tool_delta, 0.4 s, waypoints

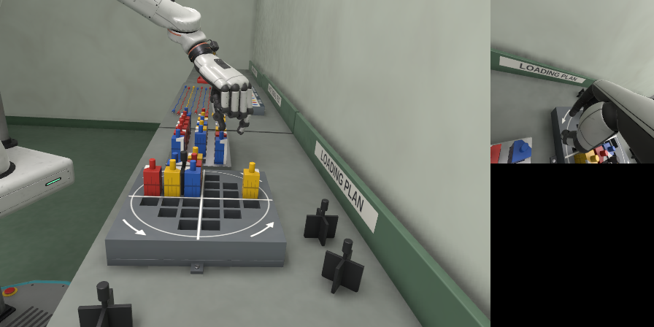R -20 261 918, 6 100 -2, 85 -6 -52, 21, tips 21 37 177, 22 97 178, 9 62 103, -14 57 94, -30 55 85. Camera 443, 3 37 93, 100 -7 0

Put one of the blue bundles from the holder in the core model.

R558430508499499507499t500500500i500499500m500500502r500500500l500500500
